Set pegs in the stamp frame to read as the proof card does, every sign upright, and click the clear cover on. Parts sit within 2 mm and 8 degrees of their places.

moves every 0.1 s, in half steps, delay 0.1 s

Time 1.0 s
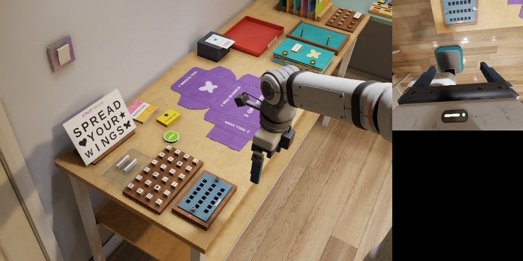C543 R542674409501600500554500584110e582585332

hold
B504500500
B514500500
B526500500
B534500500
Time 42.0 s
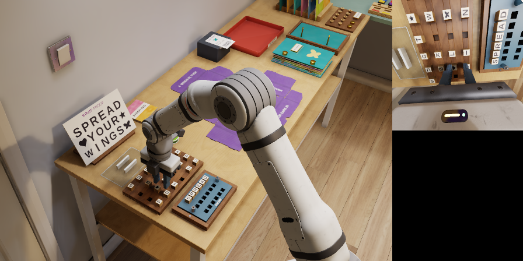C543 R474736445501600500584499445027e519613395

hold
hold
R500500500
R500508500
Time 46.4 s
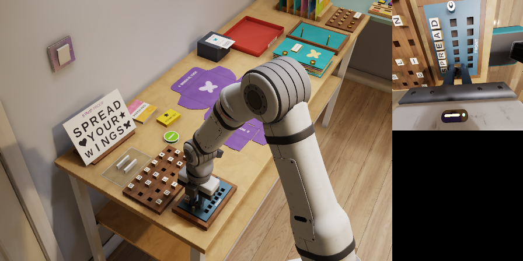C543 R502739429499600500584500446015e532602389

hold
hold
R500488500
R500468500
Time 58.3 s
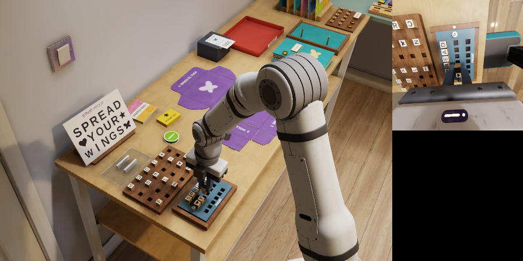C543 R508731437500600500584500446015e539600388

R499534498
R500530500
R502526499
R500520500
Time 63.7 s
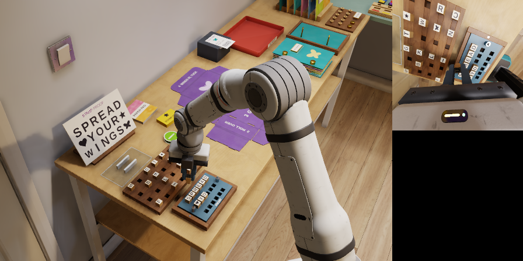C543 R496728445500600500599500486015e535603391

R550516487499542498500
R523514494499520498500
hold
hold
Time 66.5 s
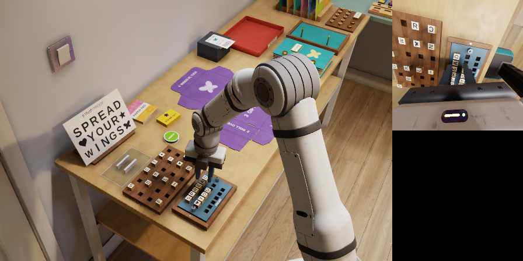C543 R507732450500600500598500479027e538604394

R467500579502404499500
R466500580503404500500
R466504577501404502500
R467512574500406500500
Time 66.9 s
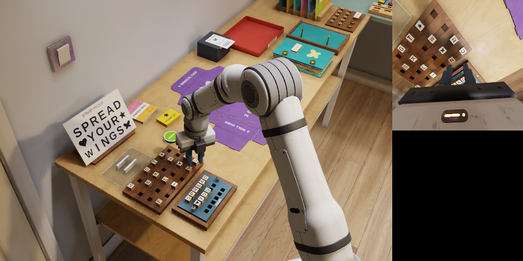C543 R500732466500600500589500546027e534612403

R472520561500422500500
R479526544501446502500
R490522524503470500500
R497512509503488500500
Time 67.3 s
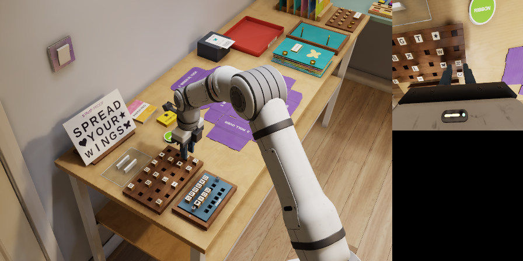C543 R495736478500600499556501583027e530622412

hold
hold
hold
R500514497
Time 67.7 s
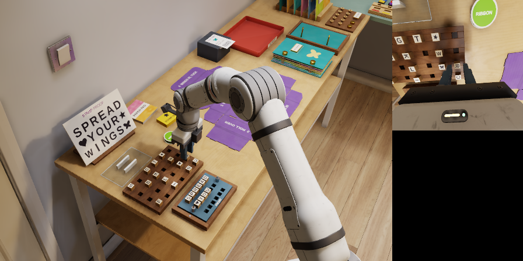C543 R494737478500600500554500584027e529623413

R500526497
R500524497
R500510500500500500473
R502502499
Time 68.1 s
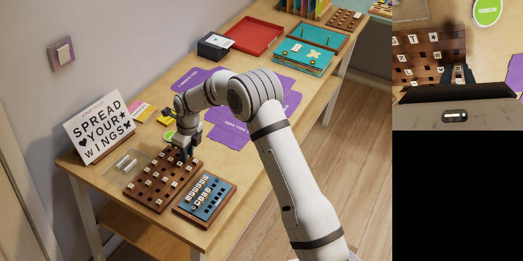C543 R494741478500600500554500584027e529624414

hold
hold
R500500500
hold
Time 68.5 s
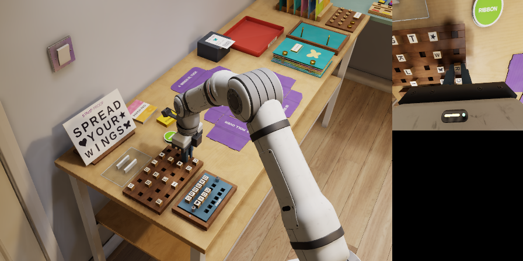C543 R494741478500600500554500584015e529625414

R500496500
R500476500
R502454499500498500500
R506442491500488500500
R512444479500472500500
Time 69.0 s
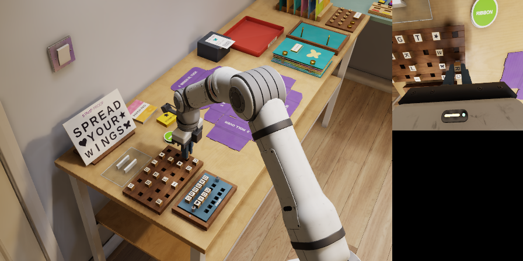C543 R495735478500600500553500585015e530622412

R521460461500446500500
R532476444500424500500
R538490435500412500500
R541496433500406500500
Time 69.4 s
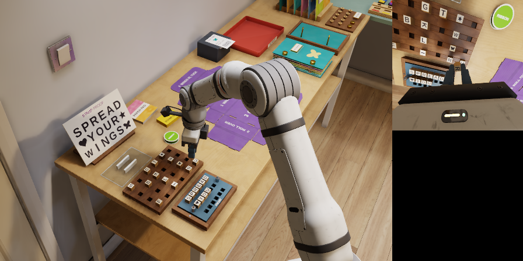C543 R500728469500600500513500599015e534613405

R542498431500404500500
R541498430502404499500
R538500432502406499500
R537502438499412498500
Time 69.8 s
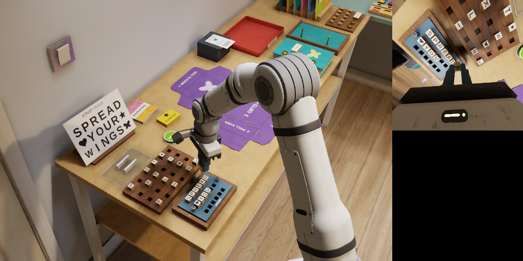C543 R508728454500600501447499585015e539605396

R528510453499434498500
R518518470500458500500
R507514485500480500500
hold
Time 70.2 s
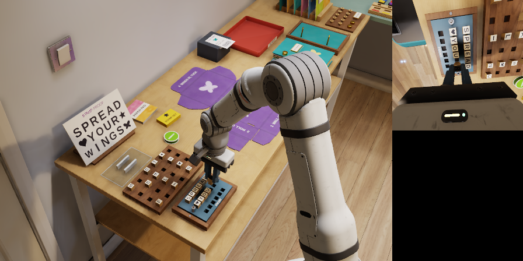C543 R513730445500600500417500555015e541601392

hold
R500514500500500500500
R500530500
R500536500
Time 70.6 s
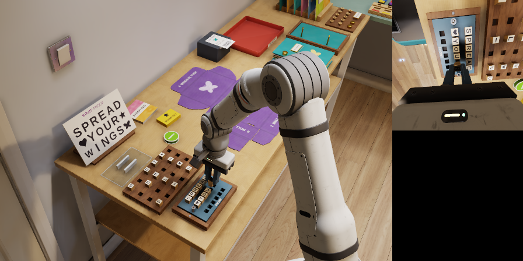C543 R513732445500600500416500554015e541601392

R498530501
R499524498
R500520500
R500512500
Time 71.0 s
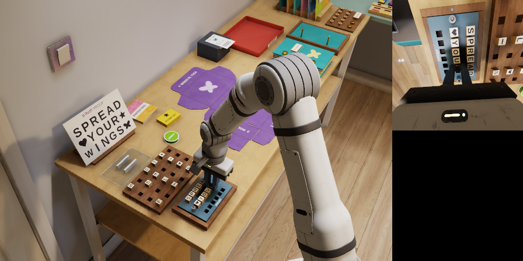C543 R513738445500600500416500554015e539605396

hold
R500502500
hold
R500502500500500500510
R500502500500500500508
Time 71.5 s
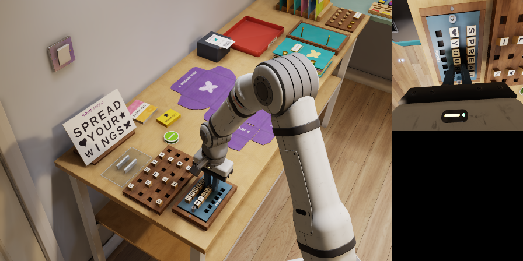C543 R513739445500600500416500554015e538605397

hold
hold
R500496500
R500478500
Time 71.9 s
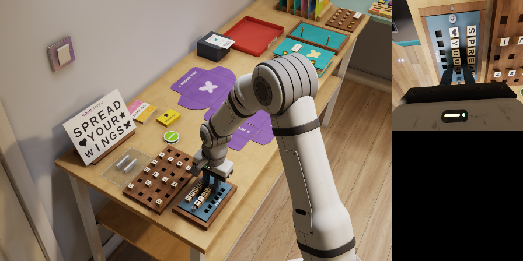C543 R513740445500600500416500554025e538605397

R498460501
R490460510500512500503
R476474522500528500504
R453490540500552500500
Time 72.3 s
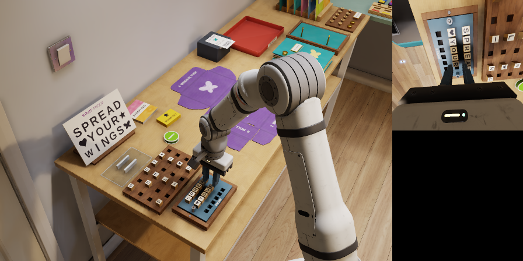C543 R512733447500600500419500559023e540603394

R432496557500576500500
R422500569498590501500
R417500573498596501500
R417500573500596500500
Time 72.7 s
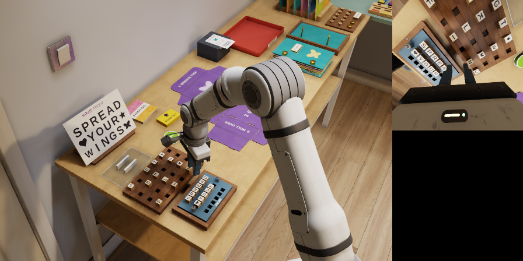C543 R500732457500600500454500589027e534609399

R415502571500596500500
R419508569500594500500
R426514566500588500500
R444522549501566502500
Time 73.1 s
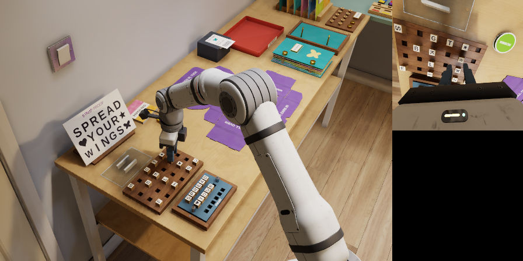C543 R481733474501600500529500596027e524621408

R463528531501542502500
R483518514501520502500
R496506505
hold
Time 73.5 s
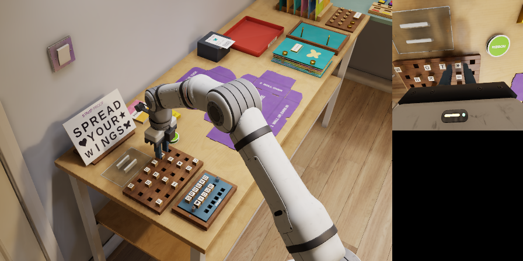C543 R474737479500600500554500584027e519631413

hold
R500514500500500500500
R501526502
R501524502
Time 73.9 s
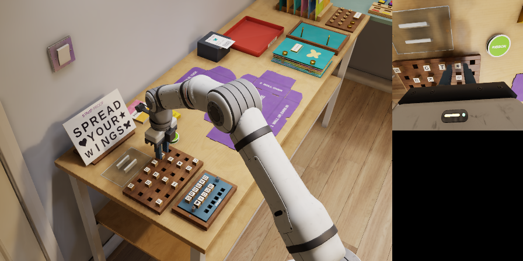C543 R474738479500600500554500584027e519632413

R502512499500500500473
hold
hold
hold
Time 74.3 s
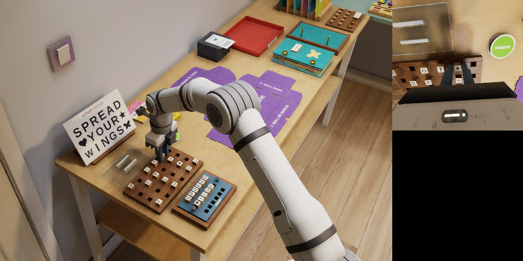C543 R474741479500600500554500584022e518633414

hold
hold
R501496502
R500476500
R502452499
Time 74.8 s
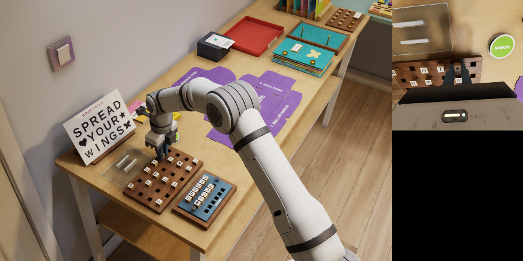C543 R474741479500600500554500584015e518633414

R511440492500488500500
R526446482500472500500
R551462465500448500500
R571478448500424500500
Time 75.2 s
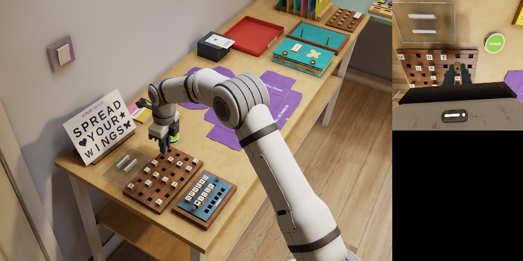C543 R478730477500600500542500591015e521626411

R586490438500410500500
R589496435500406500500
R589498435502404499500
R589498435502404499500
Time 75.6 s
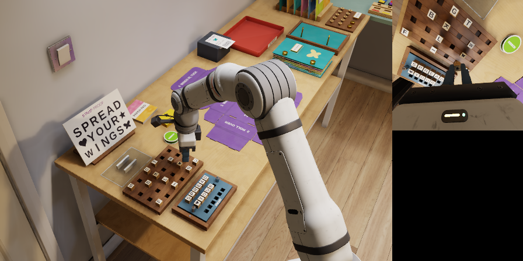C543 R495728464499600500479500598015e531613403

R589500438500406497500
R582502443499412498500
R560510456499432498500
R537516472500456500500
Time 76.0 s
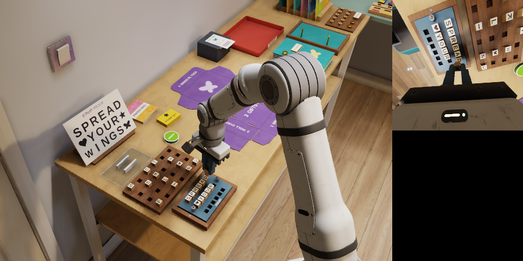C543 R513728452500600500424500565015e540603395

R516514489500480500500
R507506495500494500500
hold
hold
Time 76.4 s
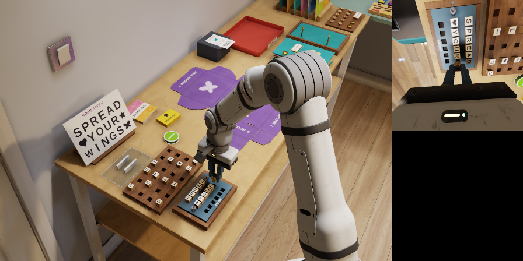C543 R516731449500600500416500554015e542602394

hold
hold
R500500503
hold
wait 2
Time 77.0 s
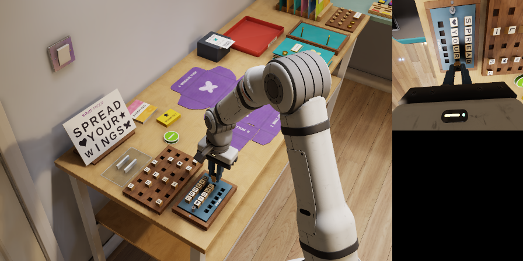C543 R516731449500600500416500554015e542602394

R500514500
R499528498
R499534498
R500530500
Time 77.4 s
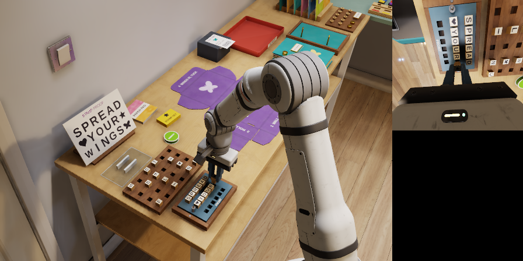C543 R516734449500600500416500554015e541603396

R502524499
R502520499
R500512500
hold
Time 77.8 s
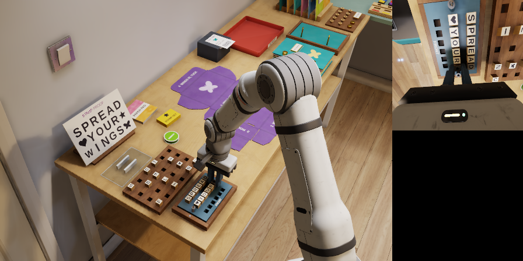C543 R516739449500600500416500554015e540606399

hold
R500502500500500500510
R500502500500500500508
hold
hold
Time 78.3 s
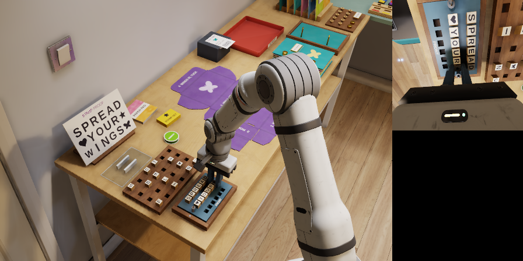C543 R516739449500600500416500554017e540606399

hold
hold
R500488500
R500468500
R493458505500500500504
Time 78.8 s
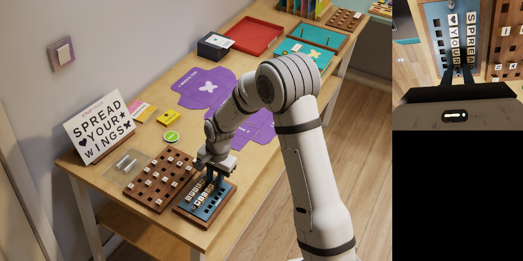C543 R516739449500600500416500554023e540606399

R482466513
R459482529
R434494549
R414498562
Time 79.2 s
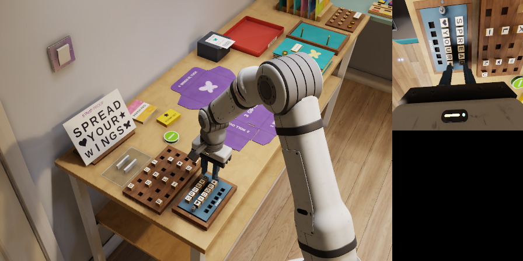C543 R510732453500600500416500554027e540604397

R406500568
R405504566
R408514567
R422522557
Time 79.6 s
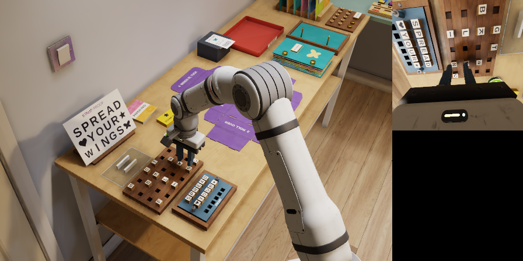C543 R493732466500600500416500554027e530614404

R446530538
R472524519
R489512508
hold
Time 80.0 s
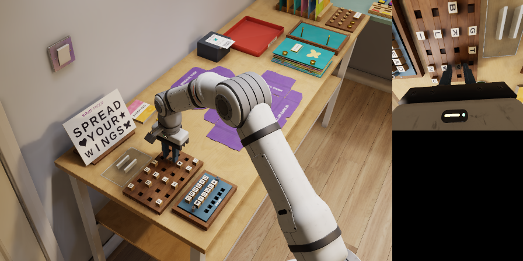C543 R481737474500600500416501554027e522625411

hold
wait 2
R503512500
R504522502
R504520502
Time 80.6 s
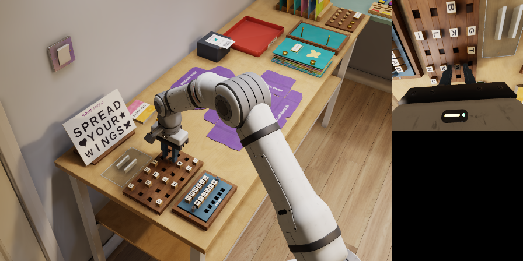C543 R481738475500600500416500554027e522626411

R501510502500500500473
hold
hold
hold
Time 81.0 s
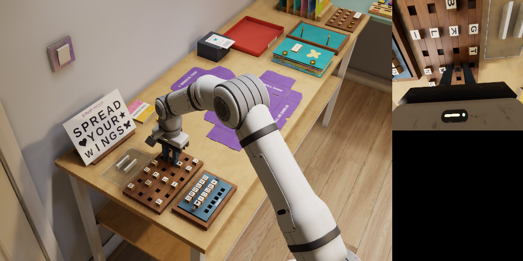C543 R481741475500600500416500554021e522628412

hold
hold
R500496500
R500476500
R502454499
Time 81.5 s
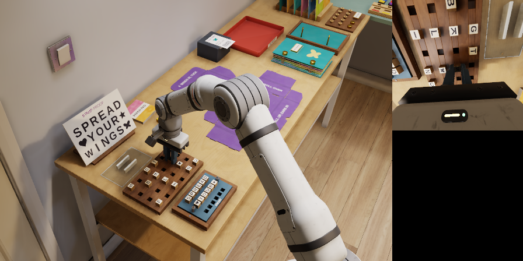C543 R481741475500600500416500554015e522627412

R510442486
R519444467
R534458440
R547474414
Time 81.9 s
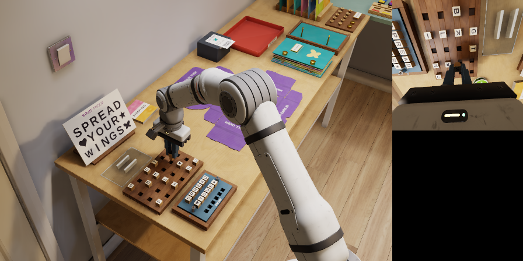C543 R482732473500600500416500554015e525620407

R558488398
R561496392
R561500392
R561500392
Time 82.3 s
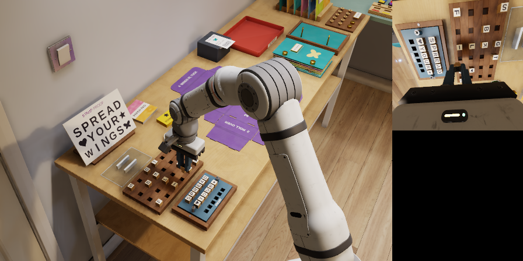C543 R494728452500600501416499554015e532606395

R561500394
R556502402
R542510427
R527516455
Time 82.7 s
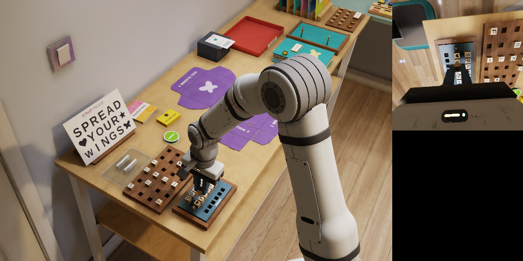C543 R506728430500600501416499554015e539597382

R512514479
hold
R500500500
hold
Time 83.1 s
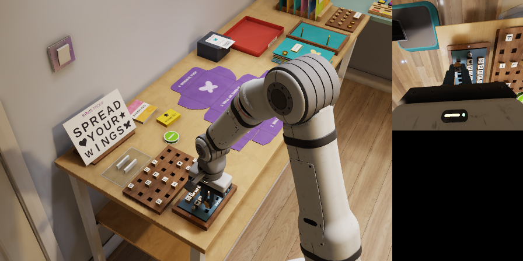C543 R510730424500600500416500554015e540596380

R498502501
R498516501
R497530502
R497534502
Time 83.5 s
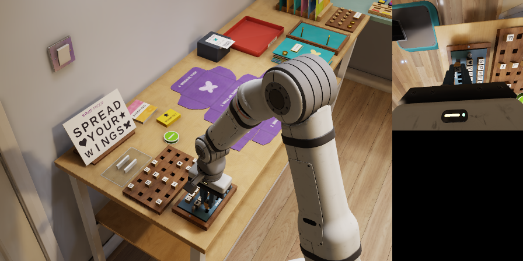C543 R510732424500600500416500554015e540596381

R498530501
R500524500
R500520500
R500512500
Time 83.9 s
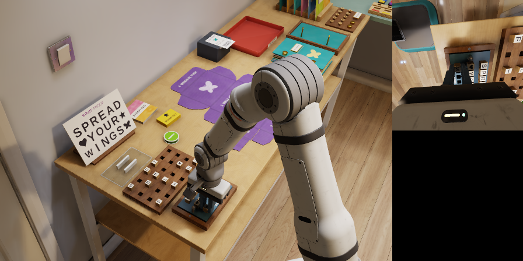C543 R509738425500600500416500554015e536599386

hold
hold
R500502500500500500510
R500502500500500500508
hold
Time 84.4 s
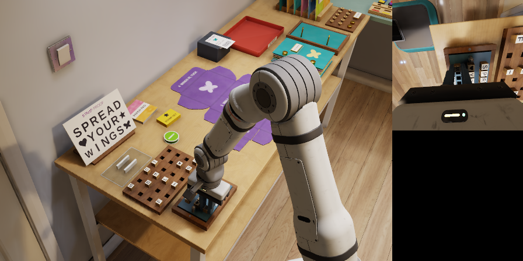C543 R509739425500600500416500554015e536600387

hold
R500488500
R500468500
R497458502500506500500
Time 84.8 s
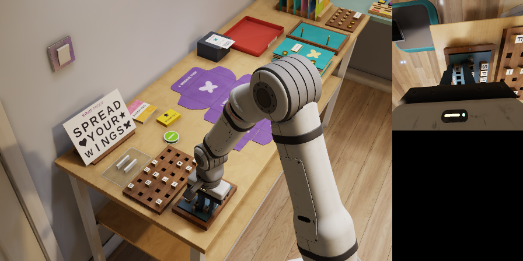C543 R509738425500600500416500554023e536600387

R491466508500518500504
R479480522500540500500
R466492536500566500500
R455498544500584500500
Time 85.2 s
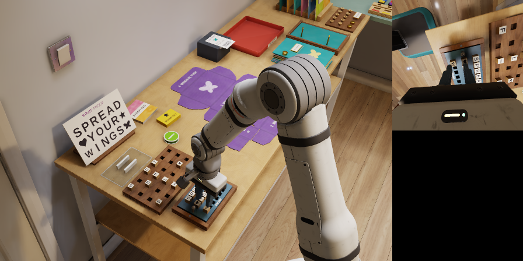C543 R506732428500600500429500570027e538597383

R451500549500592500500
R449500550498596501500
R452500550498598501500
R451504549500596500500
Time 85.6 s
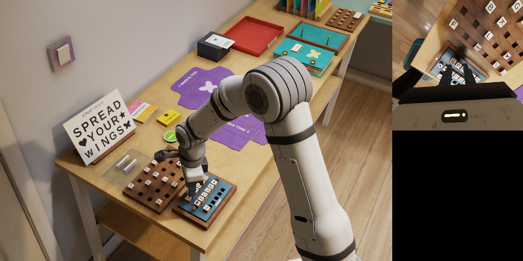C543 R496732438500600500488500599027e533602388

R453510548500592500500
R460518540500578500500
R473526528500554500500
R486524515500530500500
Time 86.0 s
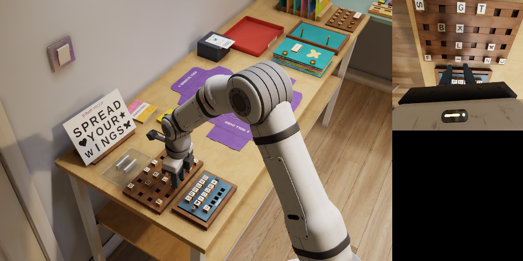C543 R487734447501600500547500589027e527609395

R495512506501512502500
R500504500
hold
hold
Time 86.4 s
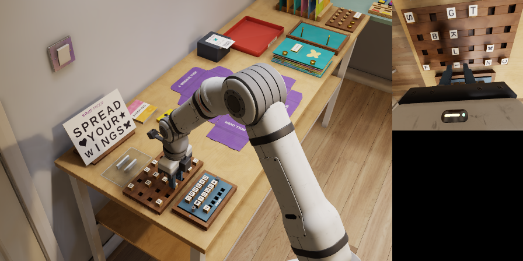C543 R486737448500600500554500584027e525611397

hold
R500512500
R497526500
R497524500
R497512500500500500473
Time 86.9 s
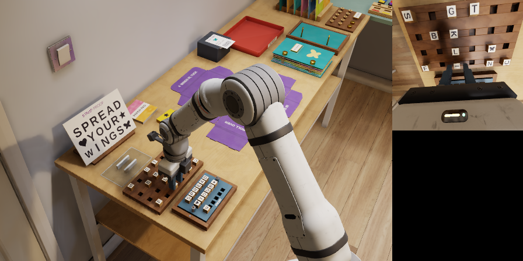C543 R486740448500600500554500584027e524613398

hold
hold
hold
hold
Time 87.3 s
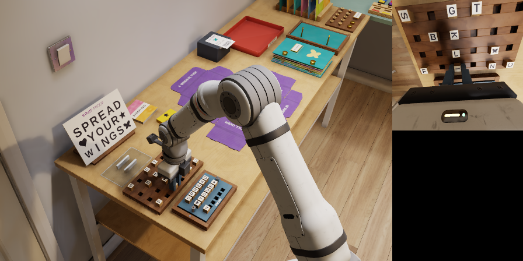C543 R485741448500600500554500584015e523614399

hold
R500496500
R500476500
R502454499500498500500
R508442494500488500500
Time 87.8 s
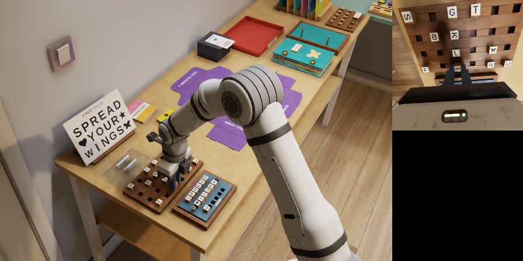C543 R485738448500600500554500584015e524613398

R518446487500474500500
R533460477500448500500
R546476468500424500500
R554488462500410500500
